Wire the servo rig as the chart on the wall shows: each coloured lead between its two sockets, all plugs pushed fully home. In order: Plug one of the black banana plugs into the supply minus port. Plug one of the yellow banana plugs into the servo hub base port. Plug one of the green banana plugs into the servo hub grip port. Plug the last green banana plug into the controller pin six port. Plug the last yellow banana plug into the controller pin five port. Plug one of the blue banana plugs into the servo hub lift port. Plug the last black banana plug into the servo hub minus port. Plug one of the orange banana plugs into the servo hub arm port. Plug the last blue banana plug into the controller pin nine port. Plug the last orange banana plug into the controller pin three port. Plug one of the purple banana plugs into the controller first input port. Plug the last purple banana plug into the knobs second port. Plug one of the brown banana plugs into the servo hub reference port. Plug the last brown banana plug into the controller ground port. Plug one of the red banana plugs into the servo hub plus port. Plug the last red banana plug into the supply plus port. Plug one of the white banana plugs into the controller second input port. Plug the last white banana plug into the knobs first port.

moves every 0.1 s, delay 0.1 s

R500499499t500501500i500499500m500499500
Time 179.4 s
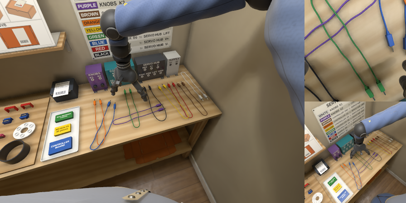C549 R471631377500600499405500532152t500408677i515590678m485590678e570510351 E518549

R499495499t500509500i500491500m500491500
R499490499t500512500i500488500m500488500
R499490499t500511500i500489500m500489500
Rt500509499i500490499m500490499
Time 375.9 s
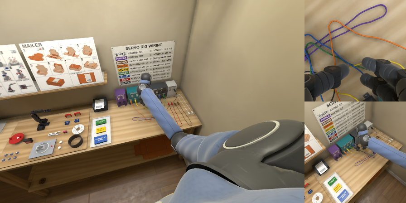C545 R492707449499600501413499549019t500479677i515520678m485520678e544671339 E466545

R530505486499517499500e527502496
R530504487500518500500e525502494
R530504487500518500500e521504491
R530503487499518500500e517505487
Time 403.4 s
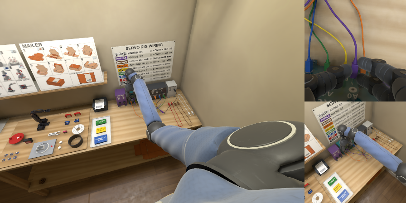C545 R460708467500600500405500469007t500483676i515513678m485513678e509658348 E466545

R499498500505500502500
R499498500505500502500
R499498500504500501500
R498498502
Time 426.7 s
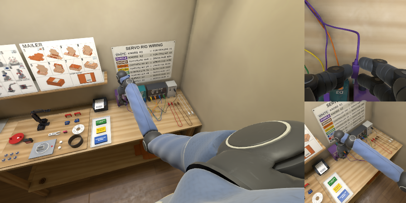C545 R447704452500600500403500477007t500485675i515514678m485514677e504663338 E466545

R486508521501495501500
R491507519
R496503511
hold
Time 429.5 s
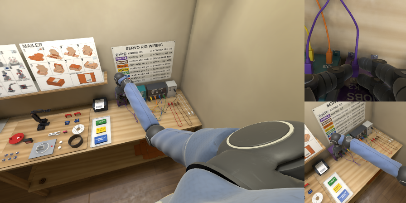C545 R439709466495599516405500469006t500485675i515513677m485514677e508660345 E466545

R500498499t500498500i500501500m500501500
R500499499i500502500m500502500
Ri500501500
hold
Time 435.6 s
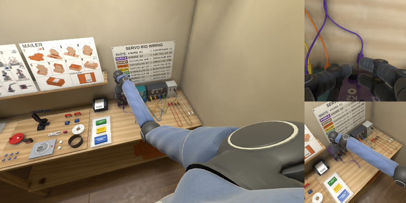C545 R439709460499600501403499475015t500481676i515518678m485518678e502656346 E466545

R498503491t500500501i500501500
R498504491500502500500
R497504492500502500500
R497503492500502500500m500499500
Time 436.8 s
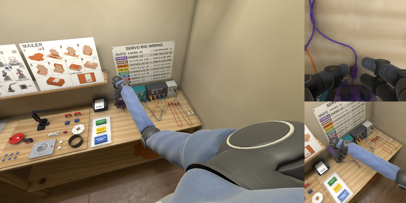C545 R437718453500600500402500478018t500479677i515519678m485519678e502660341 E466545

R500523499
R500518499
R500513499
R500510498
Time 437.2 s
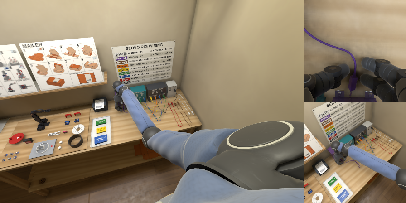C545 R437728453500600500402500478018t500479677i515519678m485519678e504660342 E466545

R500505498
R500501499
Rt500505500i500495500m500495500
hold
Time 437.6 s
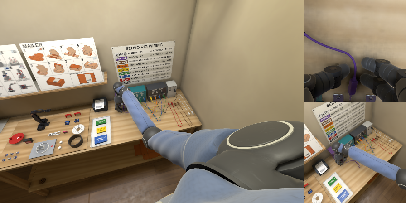C545 R437730453500600500402500478018t500479677i515519678m485519678e504661342 E466545

Rt500505500i500495500m500495500
Rt500506500i500495500m500495500
Rt500506500i500495500m500495500
Rt500506500i500495500m500495500
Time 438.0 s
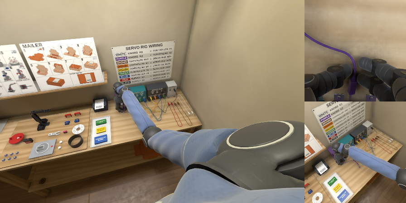C545 R437730454500600500402501478007t500484677i515513678m485513678e504660342 E466545

Rt500506500i500495500m500495500
Rt500502499i500499499m500499499
Rt500505498i500497499m500497499
Rt500508497i500494498m500494498
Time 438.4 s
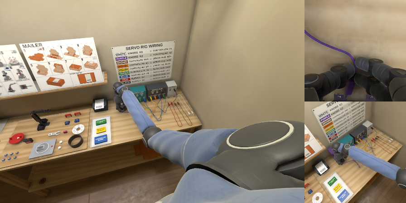C545 R437730454500600500402500478000t500488677i515509678m485509678e504660342 E466545

Rt500510497i500493498m500493498
Rt500506498i500496499m500496499
Rt500505498
hold
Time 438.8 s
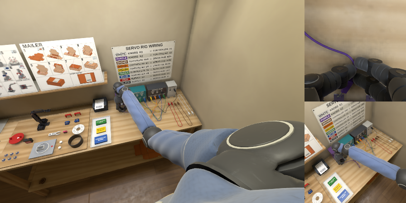C545 R437730454500600500402500478000t500490676i515507678m485507678e504660342 E466545

R500499495
R501498490
R503497486
R503497484
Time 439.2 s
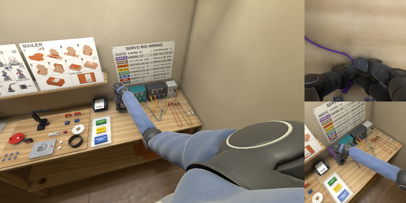C545 R437730451500600500403500478000t500490676i515507678m485507678e505662340 E466545

R503498483
R503499483
R503499484
R502498486
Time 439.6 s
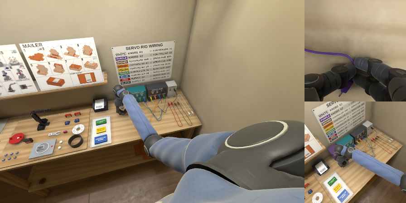C545 R439730444500600501402500478000t500490676i515507678m485507678e506667334 E466545

R502499490t500503498i500499499m500500499
Rt500496500i500505500m500506500
R500498498t500490500i500511500m500511500
Rt500489501i500512501m500512501
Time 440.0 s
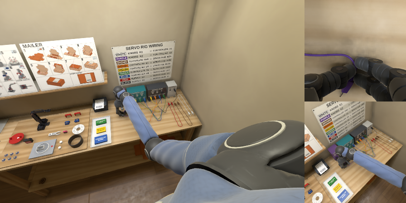C545 R439730441500600500402500478000t500489676i515509677m485510677e507669330 E466545

hold
hold
Rt500499500m500501500
hold
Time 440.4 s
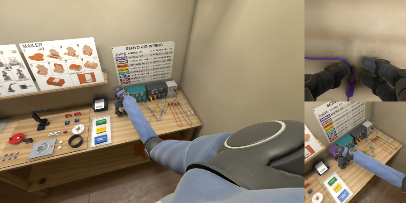C545 R439729441500600500402500478018t500479677i515520678m485520678e507669330 E466545

hold
hold
R500497499
R500495499
R500492499
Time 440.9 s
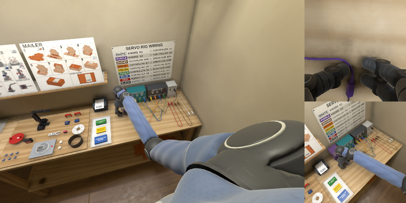C545 R439729441500600500402500478018t500479677i515520678m485520678e507669330 E466545

R500490499
R499492499
hold
R500498498
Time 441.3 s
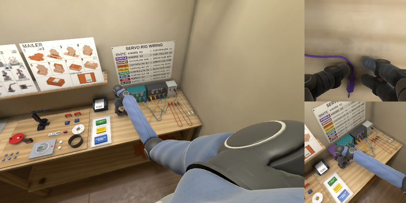C545 R439726441500600500402500478018t500479677i515520678m485520678e507669330 E466545

hold
hold
R499499504
R499499510500501500500
R499498514500502500500
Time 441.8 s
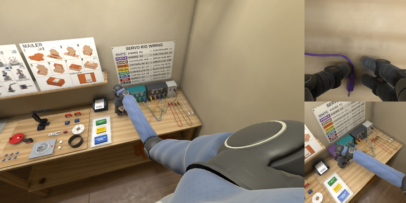C545 R439727443500600500402500478018t500479677i515520678m485520678e506668331 E466545

R500499515500503500500
R500499515
R499500513501502500500
R499504507
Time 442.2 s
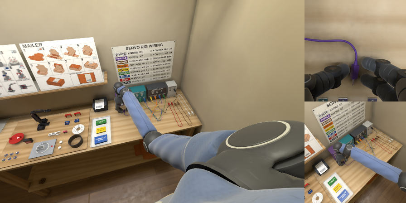C545 R439727450500600500402500481018t500479677i515520678m485520678e505664337 E466545

R499507502
R501506499
R504502499
R506500500
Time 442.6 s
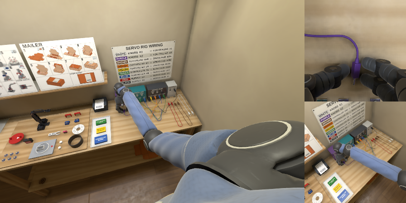C545 R439730451500600500402500482018t500479677i515520678m485520678e506663339 E466545

R507500500
R505501499i500499500
R502502499500500500500
R501502499t500499500i500498499
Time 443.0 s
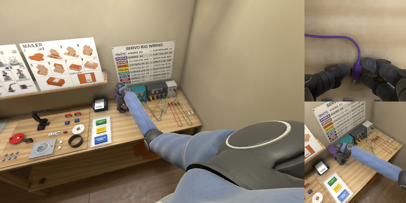C545 R441730452500600500402500482018t500480677i515521678m485520678e507663339 E466545

Rt500505500i500494500m500495500
hold
Rm500495500
Rt500505500i500495500m500495500
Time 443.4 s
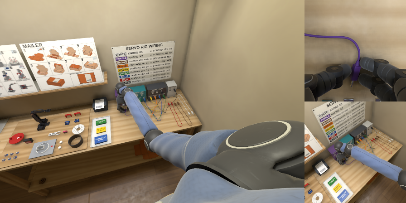C545 R441730452500600500402500483011t500483677i515516678m485516678e506663340 E466545

Rt500505500i500494500m500495500
Rt500501500m500498500
Rt500503499i500498499m500498499
Rt500507497i500495498m500495498
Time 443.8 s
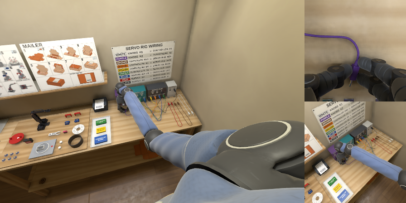C545 R441730452500600500402500483008t500483677i515513679m485513679e506663340 E466545

Rt500511496i500493497m500492497
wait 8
R500501498t500509497i500494498m500494498
R500499498t500503499i500499499m500499499
Rt500497500i500504500m500505500
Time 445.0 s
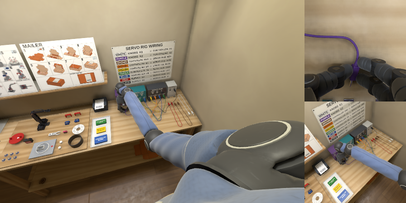C545 R441730452500600500402500483006t500485677i515513678m485513678e507663340 E466545

R500498498t500494500i500507500m500507500
R500498499500501499500t500494500i500507500m500507500
R500497499501502497500t500494500i500505500m500504500
R499497500501503496500t500497500i500502500
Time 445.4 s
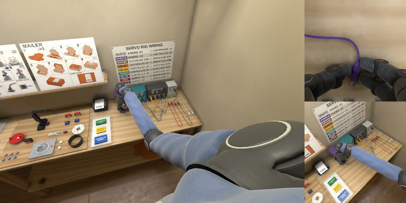C545 R441730452501600500401501483015t500480676i515518678m485518678e507663339 E466545

R499498500500503496500t500499500
R499497500500502496500t500501500
R500498499501502496500
R499497500501503496500
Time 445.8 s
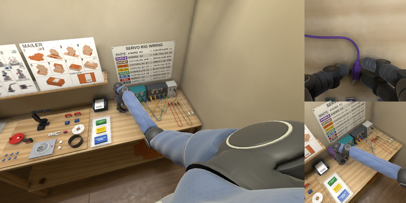C545 R441730452507600501401507487020t500478676i515520678m485520678e507661342 E466545

R499497500501503497500
R500498499500501498500
R500499499500500499500
hold
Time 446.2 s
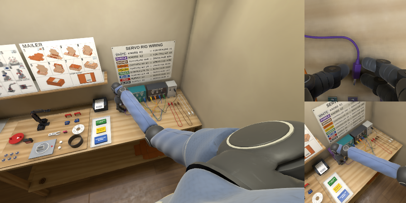C545 R441729452512599501401512490019t500478676i515520678m485520678e508660344 E466545

hold
R498498499500502500500
R497498500500503499500
R497499500
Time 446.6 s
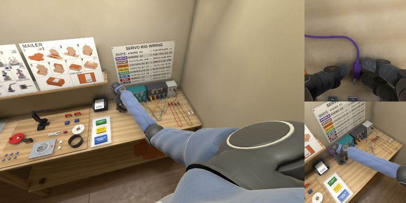C545 R441729453512599501401512492019t500478676i515520678m485520678e507659345 E466545

R499501499
hold
Rt500504500i500496500m500496500
hold
Rt500505500i500496500m500495500
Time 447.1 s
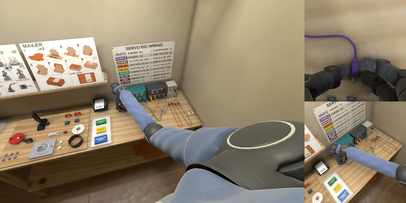C545 R440730453513599501401513493018t500479676i515519678m485519678e506658346 E466545

Rt500505500i500496500m500496500
Ri500496500m500496500
Rt500501500i500501500m500501500
Rt500503498i500499499m500498499
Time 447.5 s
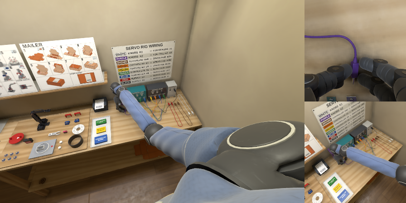C545 R440730453513599501401513493009t500484677i515515678m485515678e506659346 E466545

Rt500506497i500496498m500496498
Rt500508496i500494498m500494498
hold
hold
